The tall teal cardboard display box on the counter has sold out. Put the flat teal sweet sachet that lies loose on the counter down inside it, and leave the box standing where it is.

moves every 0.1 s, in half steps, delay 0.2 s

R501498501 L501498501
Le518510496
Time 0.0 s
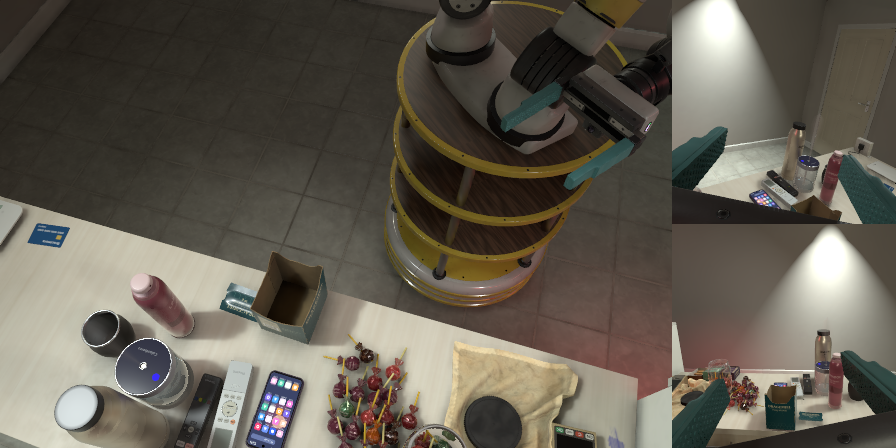C561 R485657464479507402404480519110e570600530 L557646358416507446447505584110e646616472

Le549528487
Le568542479
Le569546475
Le563548472
R501500501 Le558548472
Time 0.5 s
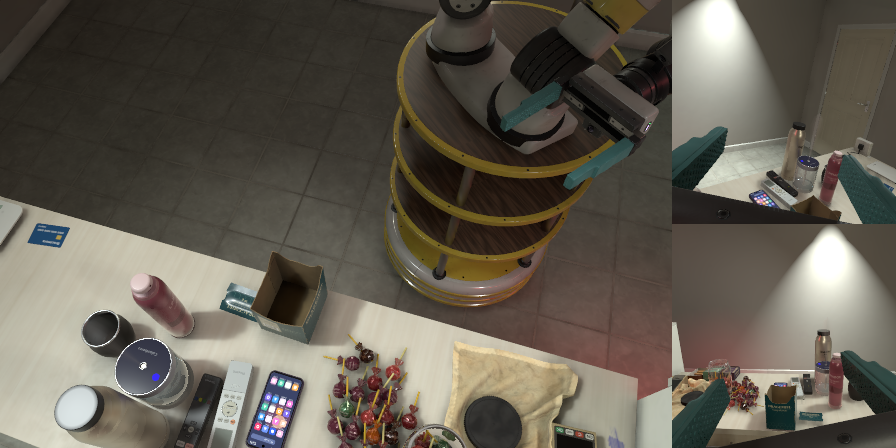C561 R485657464479507402404480519110e570600530 L557646358416507446447505584110e659624468

Le551544471
L501500501e544540473
Le535536476
Le527530478
Le520524483
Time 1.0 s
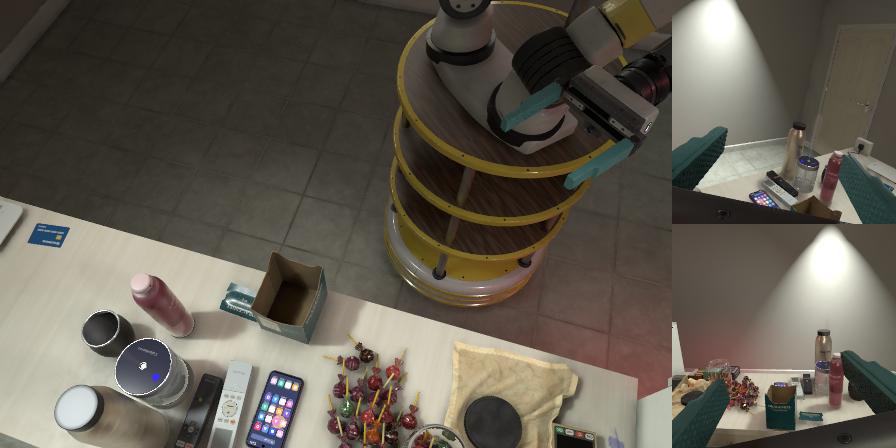C561 R485657464479507402404480519110e570600530 L557646358416507446447505584110e673636460

Le517520486
Le514518489
Le511514489
hold
Le508512491
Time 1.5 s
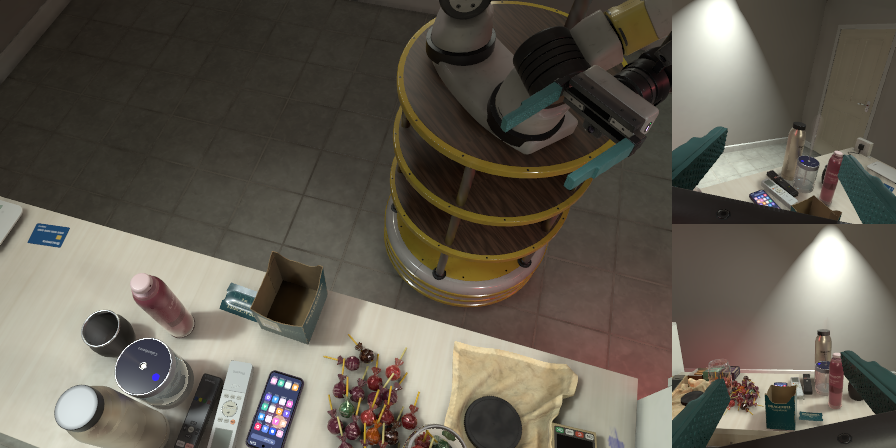C561 R485657464479507402404480519110e570600530 L557646358416507446447505584110e677642456

hold
Le507510493
hold
L493500499501498499460
L469502489504494499460
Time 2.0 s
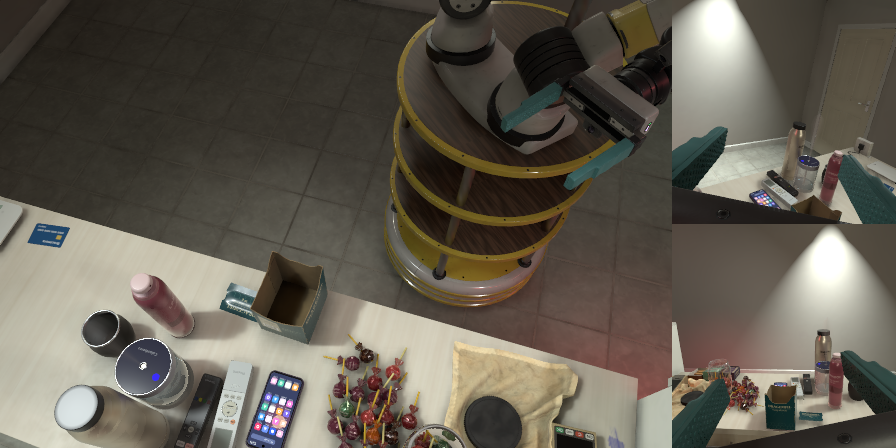C561 R485657464479507403404480519110e570600530 L557646358416507446447505584110e679644454

L443504481508488497460
L419510474513482496500e434418447
L408514471513480496469e410402446
L402516474513478496500e389398453
L404520478514478494500e372402465
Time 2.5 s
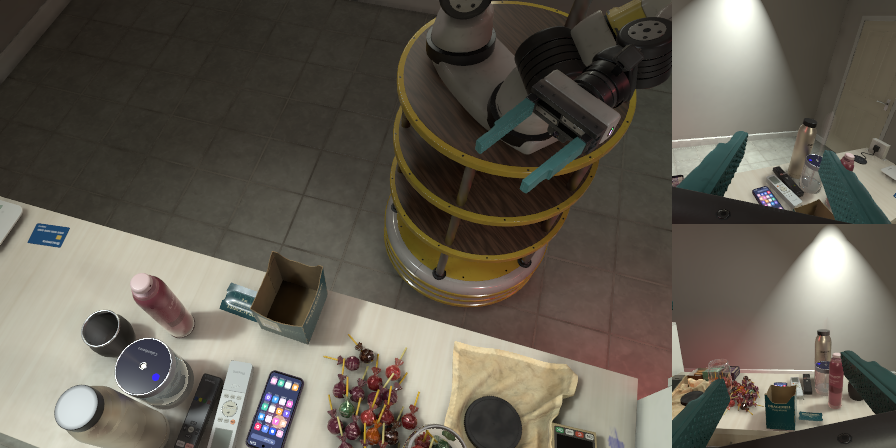C561 R485657464479507403404480519110e570600530 L540648351423515438437500578062e665627443

L405528483514478494500e363412475
L408532486513478496500
L408536491514478494500
L409538495514478494500
L411544500514480494500
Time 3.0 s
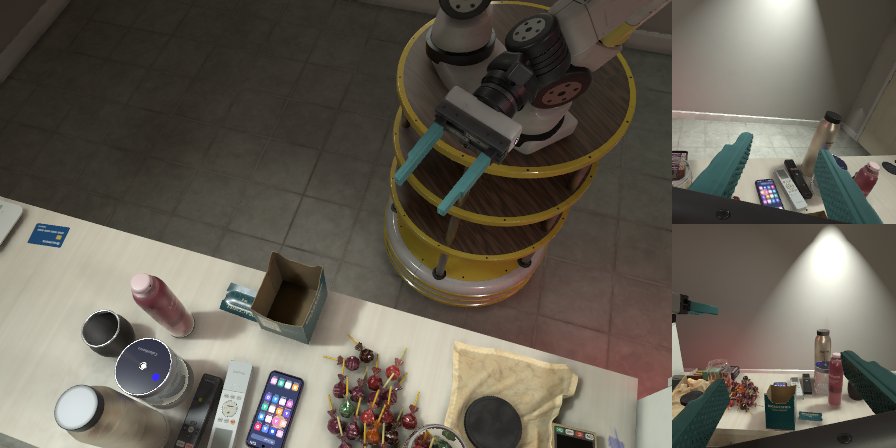C561 R485657464479507403404480519110e570600530 L513656346439528426422494562062e627605435

L412548504514480494500
L415552507513480496500
L417556511513480496500
L418558515513480496500
L422560519513480496500
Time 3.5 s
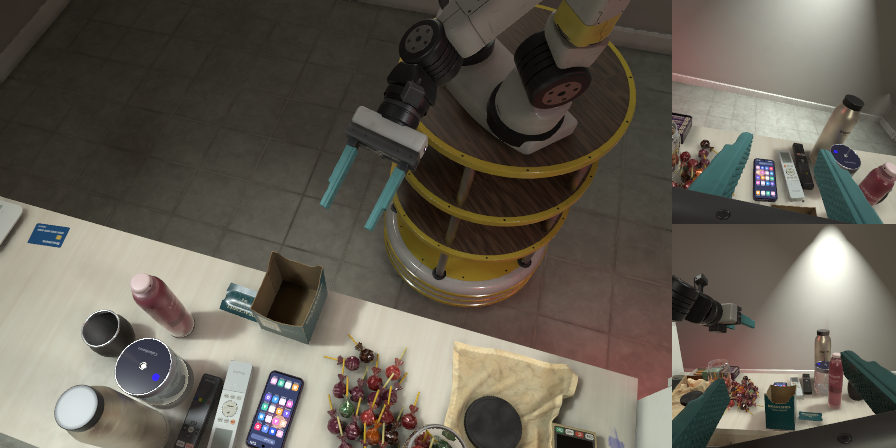C561 R485657464479507403404480519110e570600530 L489671347456542420411491544062e591600429

L425564522513482496500
L427566523513482496500
L430568526513482496500
L432570526513482496500
L432572526513482496500
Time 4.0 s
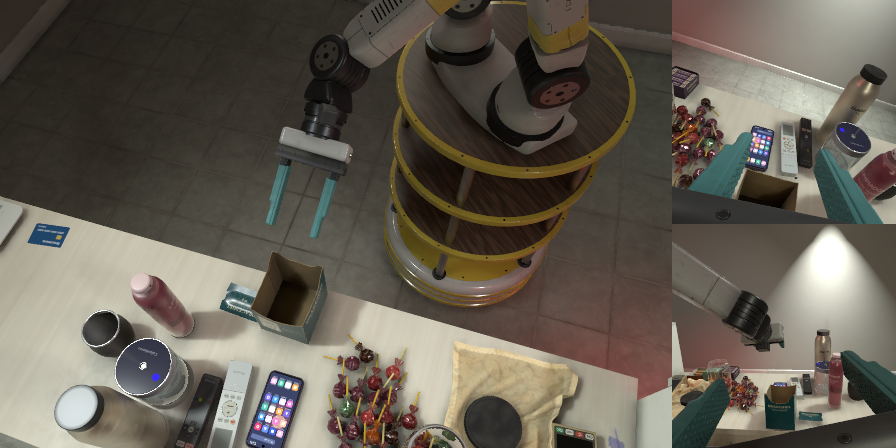C561 R485657464479507403404480519110e570600530 L467689352473553420404491526062e559608427

L434572525513482496500
L435574523513482496500
L437576519513482496500
L438580515513480496500
L441582512513480496500
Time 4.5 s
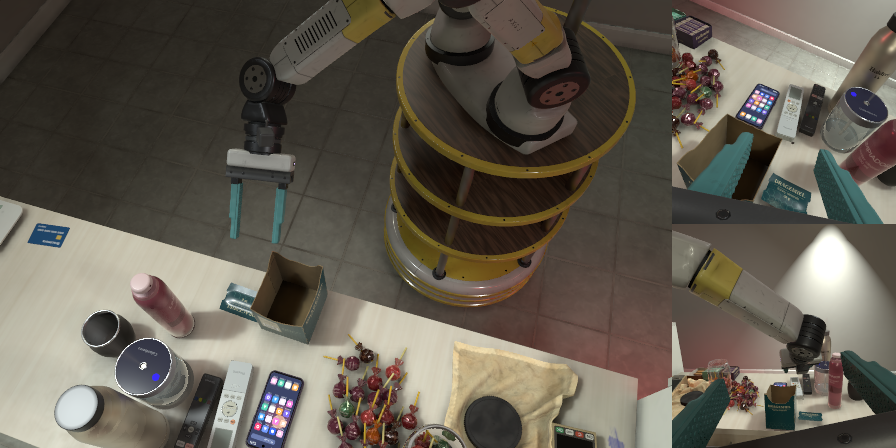C561 R485657464479507403404480519110e570600530 L447712359492565424400494505062e532625427

L446586506514482497500
L455584498514482497500
L467576488511484497500
L481562482508488497500
L493544482507492499500
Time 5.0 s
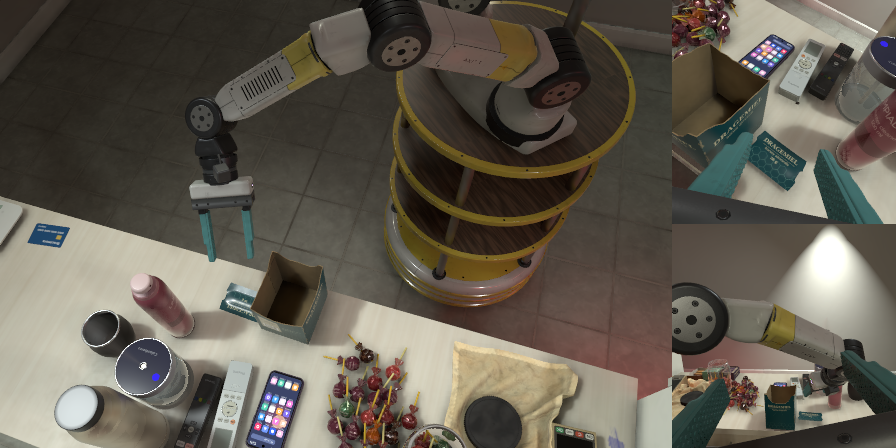C561 R485657464479507403404480519110e571600530 L435733359507573432401499488062e512654422

L501528484
L503512491500498500500
hold
hold
hold
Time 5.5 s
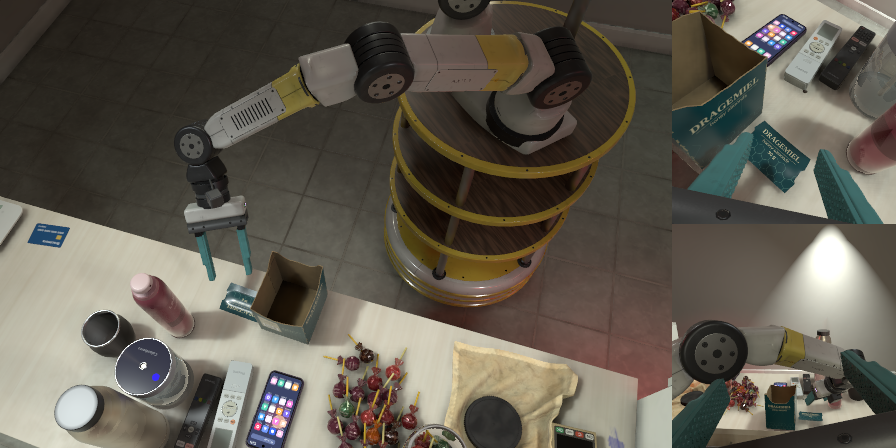C561 R485657464479507403404480519110e571600530 L433741356511575435401500484062e508663419

hold
hold
L506496500
hold
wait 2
L504518490
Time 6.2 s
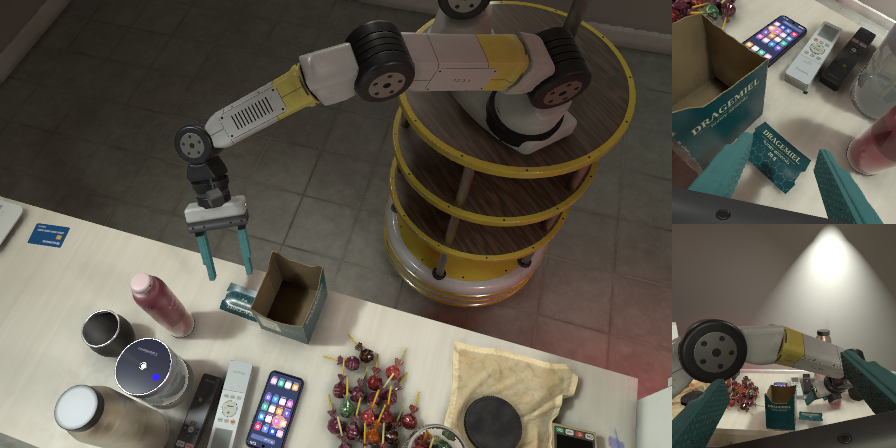C561 R485657464479507402404480519110e570600530 L434740356511575435401500484062e509662419

L507538479501500501500
L508550474
L507552476
L505548480
L505542486
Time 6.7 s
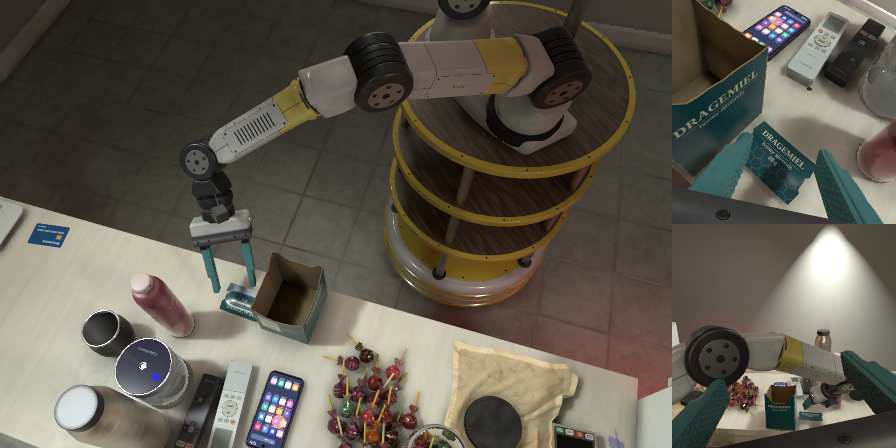C561 R485657464479507403404480519110e570600530 L435750351511576435401500484062e508668416

L503532494
L504522499
L503510500
hold
hold
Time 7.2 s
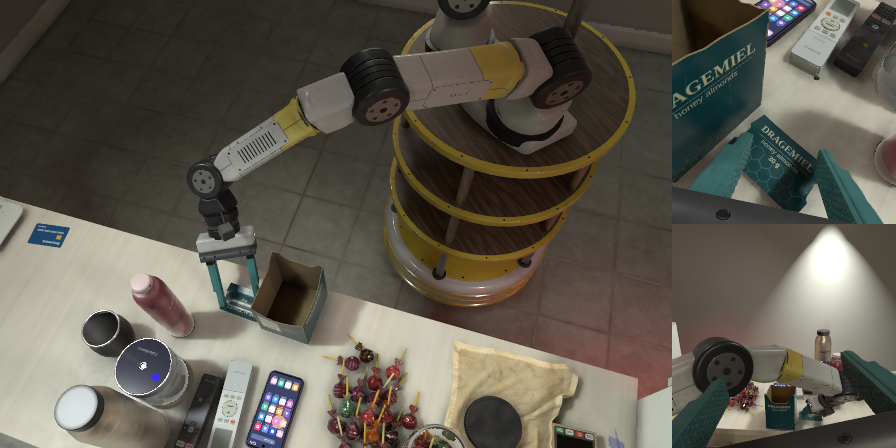C561 R485657464479507403404480519110e571600530 L435759349511575435401500484062e507673415

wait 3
L503502500
L503506500
L503508500
L503508500
L503510500e494512506
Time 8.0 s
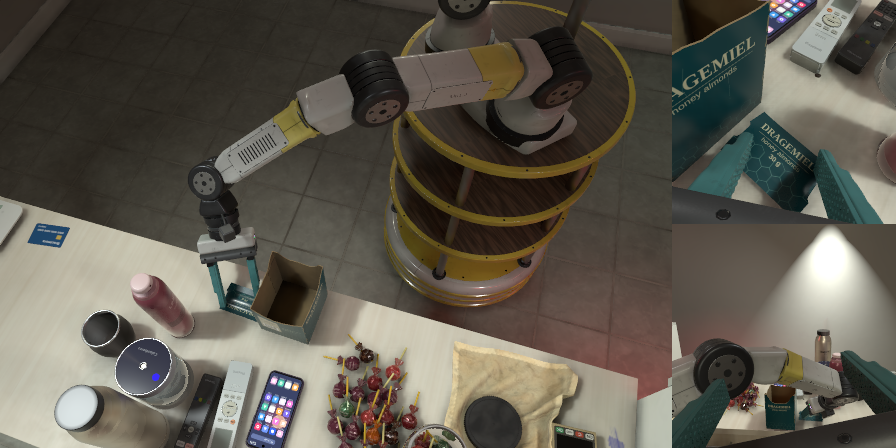C561 R485657464479507403404480519110e570600530 L435760349511576435401500484062e506673415

L503510500
L503498500
hold
hold
hold
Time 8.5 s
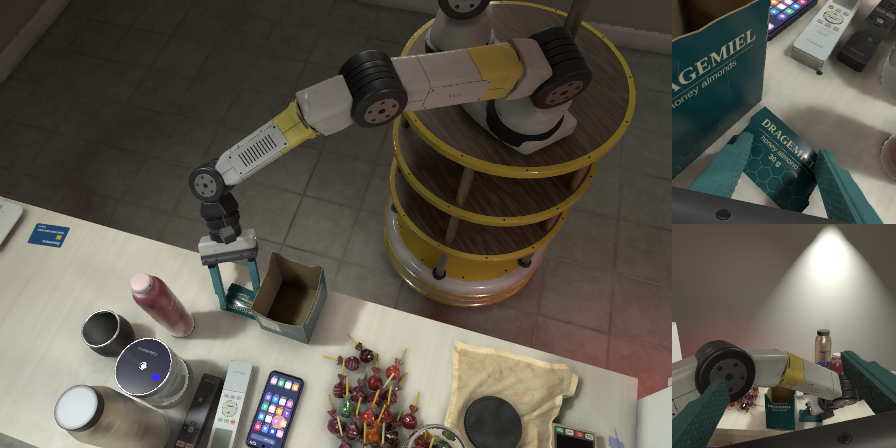C561 R485657464479507403404480519110e570600530 L435761349511575435401500484062e506674415

hold
L501498501
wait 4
L501500501500500500460
L501502501500500500490
L501502501501500501490
L503502500501500501490
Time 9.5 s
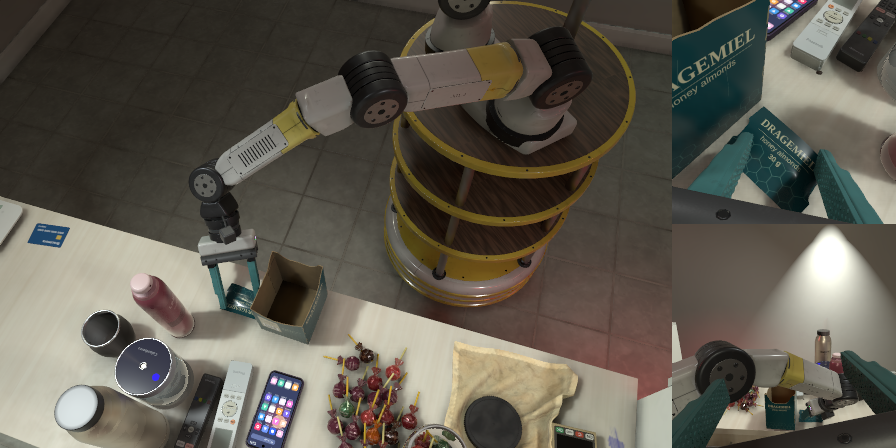C561 R485657464479507403404480519110e570600530 L435761349511575435401500484043e506675416

L503502500500500500490
L504502501500500500490
L504502501500500500490
L503502500500500500490
L503502500500500500490
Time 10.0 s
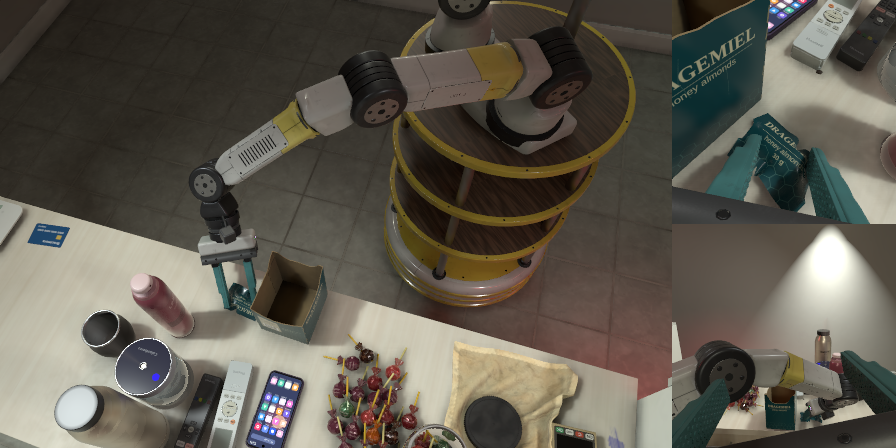C561 R485657464479507402404480519110e570600530 L435761349511576435401500484025e506674416

L503502500501500501490
L503502500501500501492
L503502500500500500493
L503502500500500500495
L503502500500500500495
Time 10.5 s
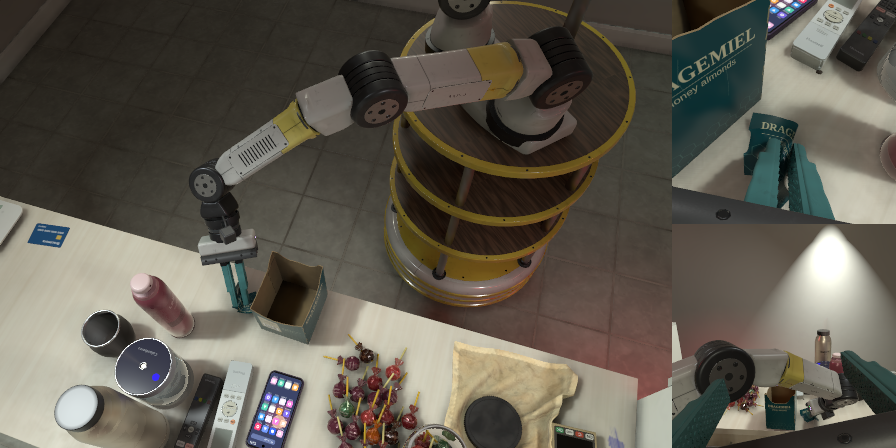C561 R485657464479507403404480519110e570600530 L435761349511576435401500484009e506674415

hold
hold
hold
hold
hold
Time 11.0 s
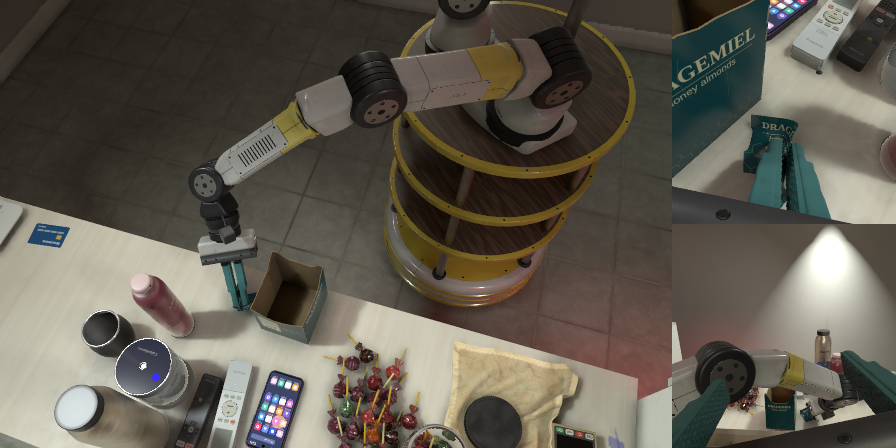C561 R485657464479507402404480519110e570600530 L435761349511575435401500483007e506675416

L500478503503502500500
L496448504
L492420503503500500500
L492406506504500501500
L494398503507502501500
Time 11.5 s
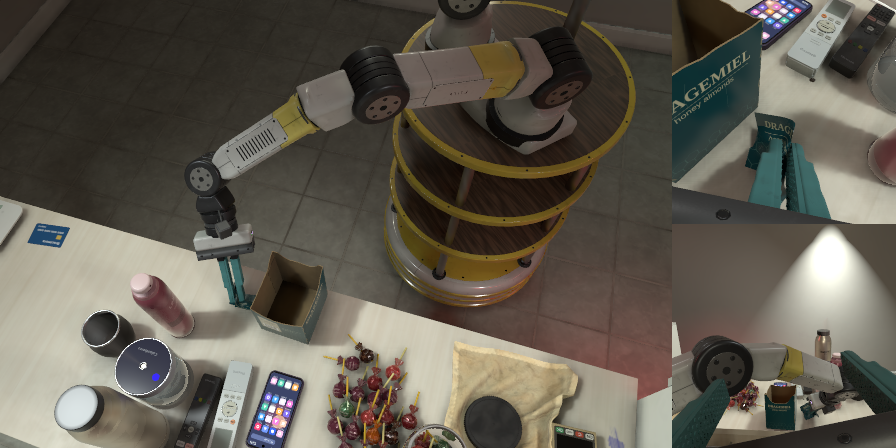C561 R485657464479507402404480519110e570600530 L434751350510576436401500484007e507670415

L497398503507502501500
L503400500507502501500
L513402498508504500500
L537414491514506500500
L562432482517506503500
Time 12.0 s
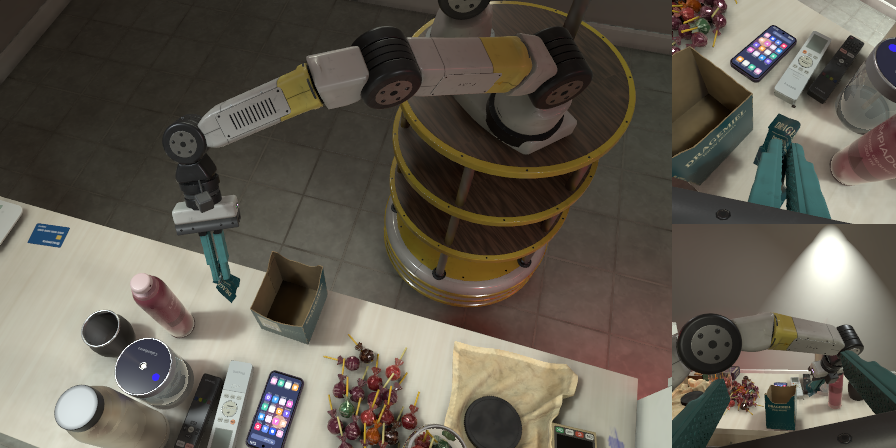C561 R485657464479507402404480519110e570600530 L433724350508581442401500487007e512658414

L580456475518506501500
L587476474518506501500
L583492475518506501500
L573498479514504500500
L555502484510504501500
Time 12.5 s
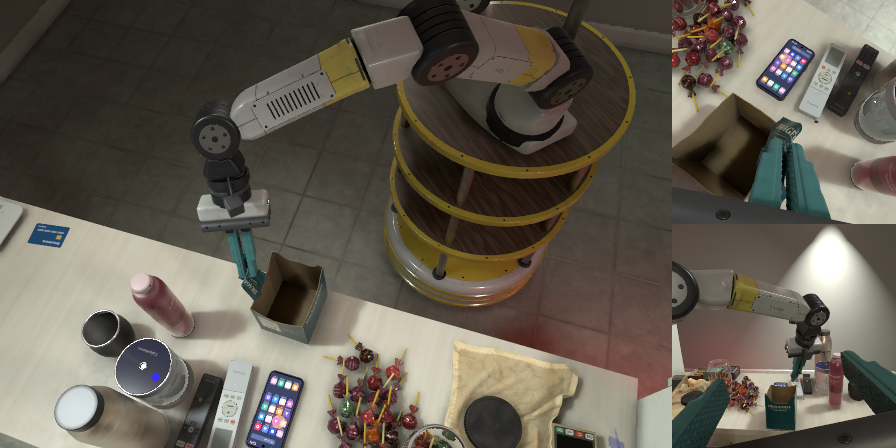C561 R485657464479507402404480519110e570600530 L453714344503589455400500493007e533636404

L538502490507502501500
L521500496
hold
L501498501
hold
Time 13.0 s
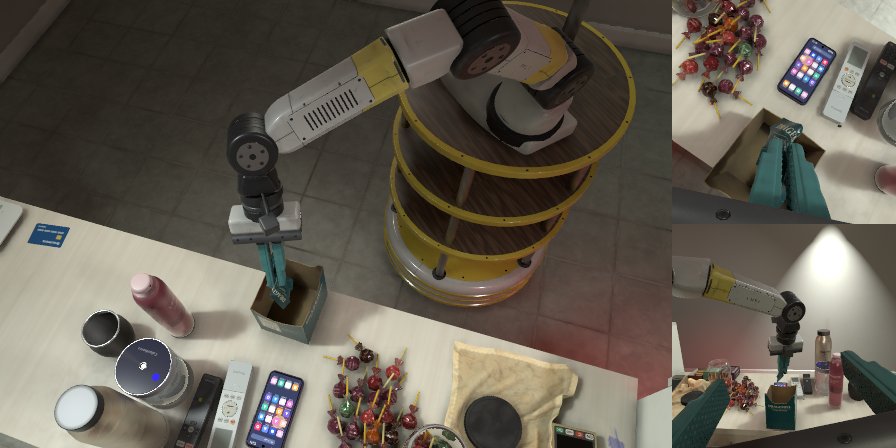C561 R485657464479507402404480519110e570600530 L462714341502591460400500494007e540631401

hold
L503498500500502500500
hold
hold
hold
hold
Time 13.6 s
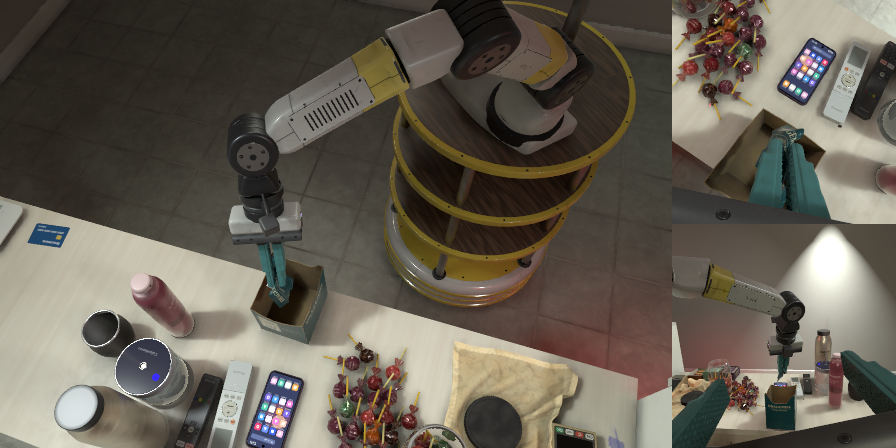C561 R485657464479507403404480519110e570600530 L462714341502591460400500495007e540631401

hold
hold
hold
hold
hold
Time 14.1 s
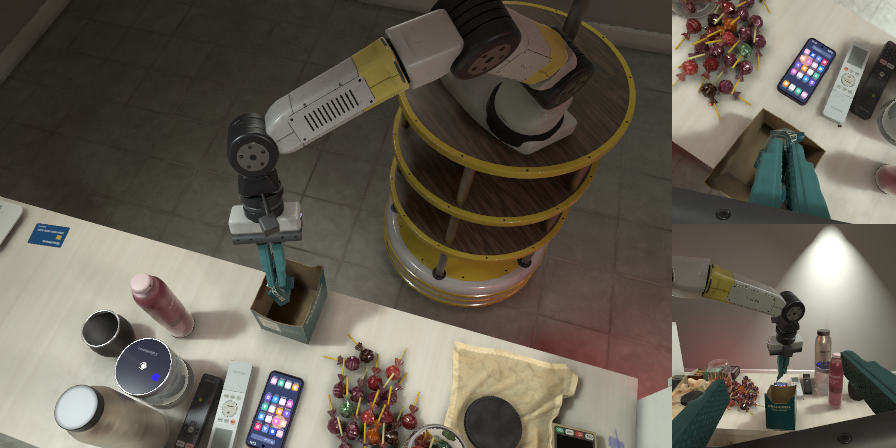C561 R485657464479507403404480519110e570600530 L462714341502591460400500495007e540631401

hold
hold
hold
hold
hold
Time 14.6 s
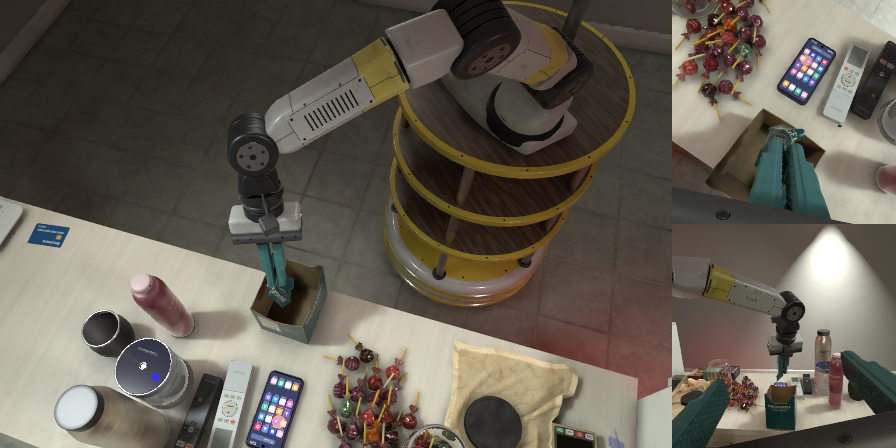C561 R485657464479507403404480519110e570600530 L462714341502592460400500495007e540631401

hold
hold
hold
hold
hold
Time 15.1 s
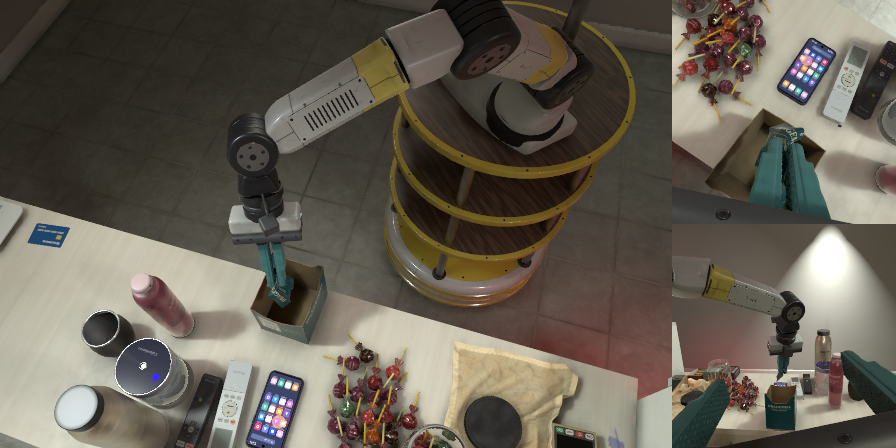C561 R485657464479507403404480519110e570600530 L462714341502592460400500495007e540631401

hold
hold
hold
hold
hold
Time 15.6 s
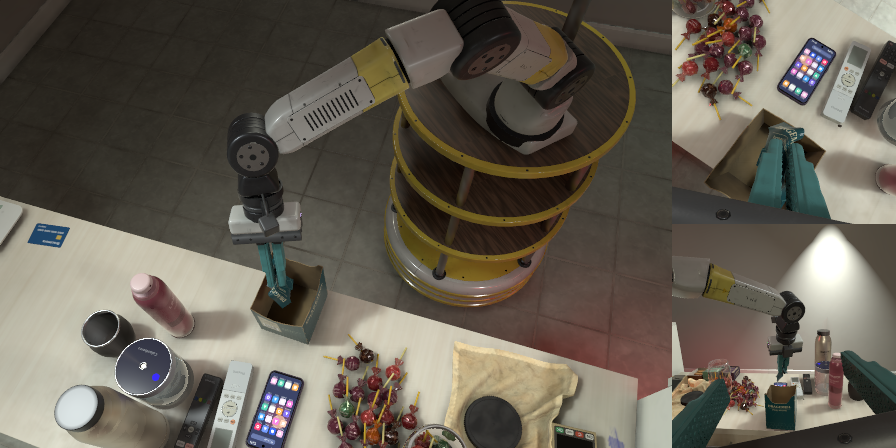C561 R485657464479507403404480519110e570600530 L462714341502592460400500495007e540631401

hold
hold
hold
hold
hold
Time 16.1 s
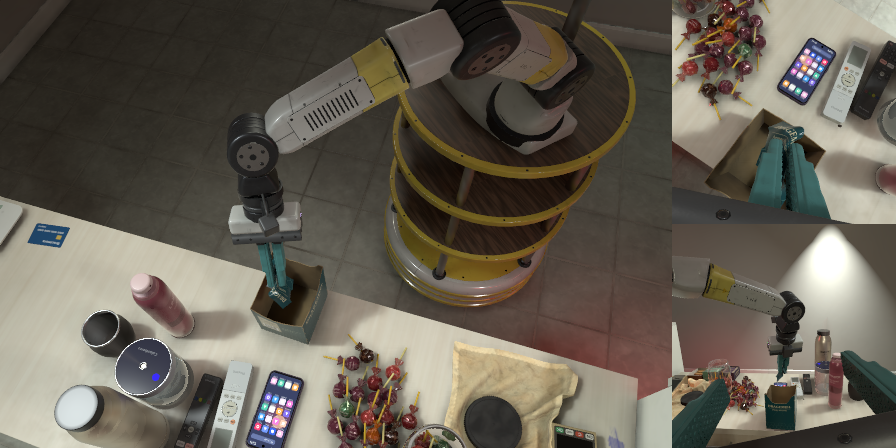C561 R485657464479507403404480519110e570600530 L462714341502592460400500495007e540631401

hold
hold
hold
hold
hold
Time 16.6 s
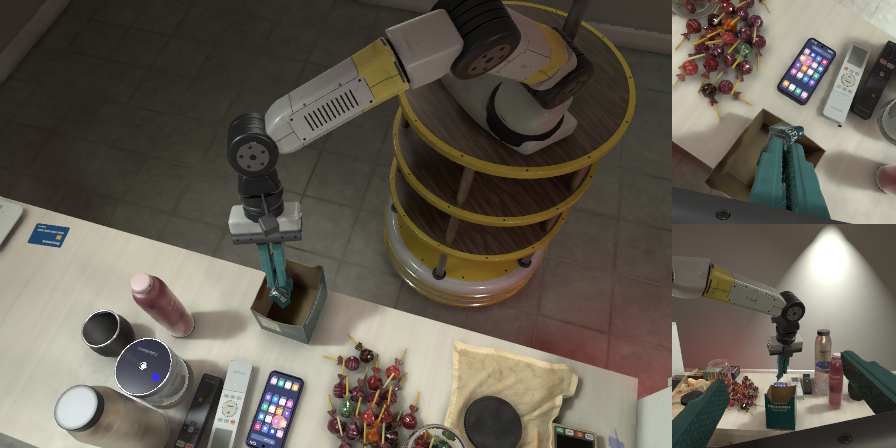C561 R485657464479507403404480519110e570600530 L462714341502592460400500495007e540631401

hold
hold
hold
hold
hold
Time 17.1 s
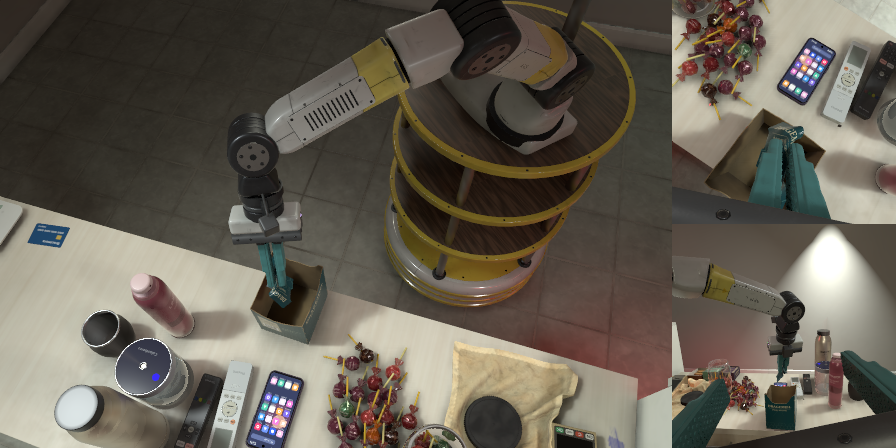C561 R485657464479507403404480519110e570600530 L462714341502592460400500495007e540631401

hold
hold
hold
hold
hold
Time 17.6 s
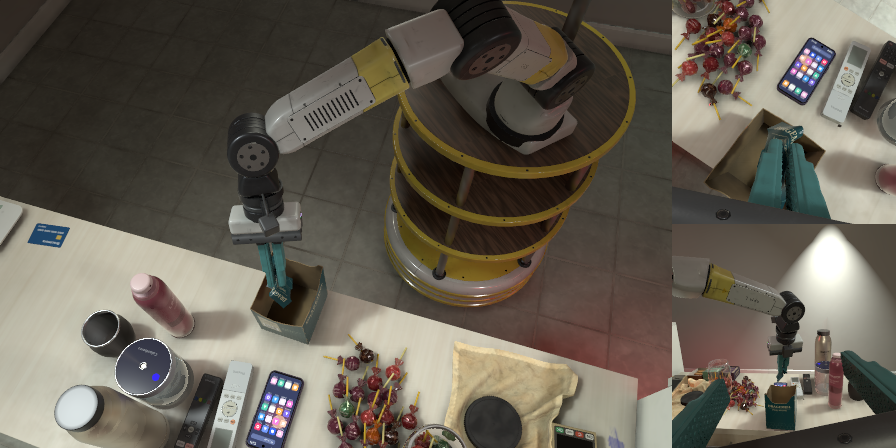C561 R485657464479507403404480519110e570600530 L462714341502592460400500495007e540631401

hold
hold
hold
hold
hold
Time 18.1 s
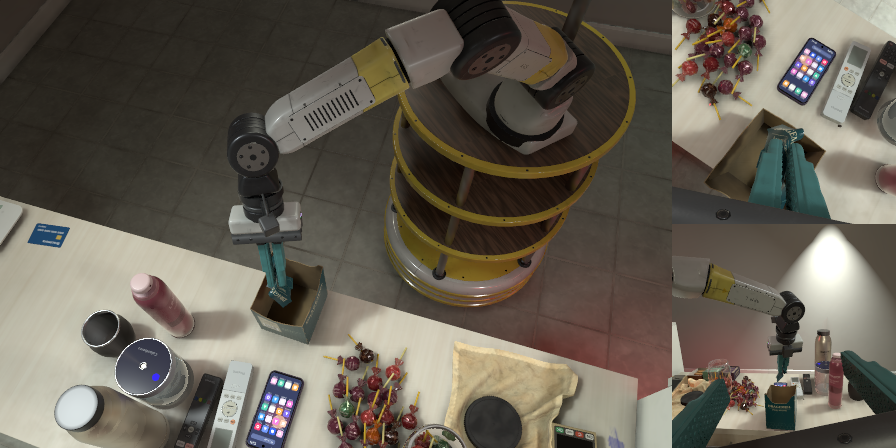C561 R485657464479507403404480519110e570600530 L462714341502592460400500495007e540631401

L503520503506500500500
L504542504513500501500
L503562503518500501500
L504572501521500501500
L503578503524500501500
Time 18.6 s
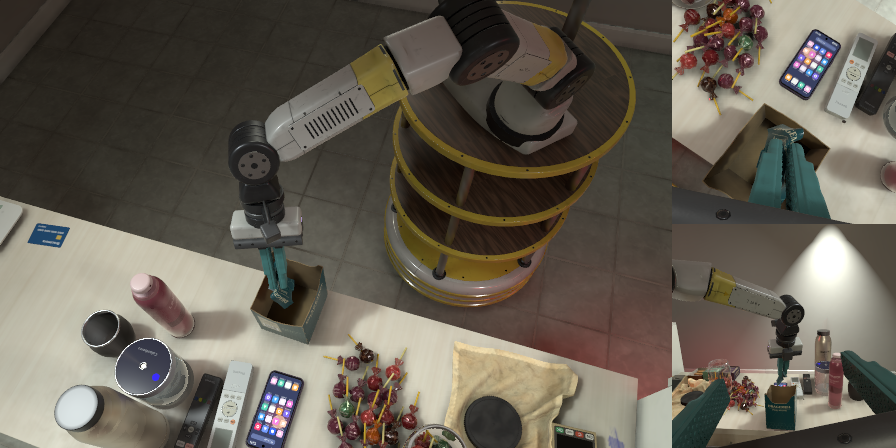C561 R485657464479507403404480519110e570600530 L462720342502594466400500494007e539635397

L503578500523500503500
L503578500520500503500e497558449
L503576500517500503500e501562448
L503568500513500501500e497554460
L501556501507502501500
